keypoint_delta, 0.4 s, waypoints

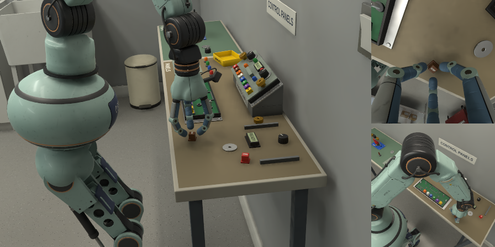R -21 510 1032, 0 100 0, 11 0 -99, 29, tips 0 -22 147, 19 11 147, -20 11 147. Base. Camera 542, -3 43 90, 100 7 0

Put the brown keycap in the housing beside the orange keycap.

R500511500503499473497499527t500508499i492495498m507495498 B500500500
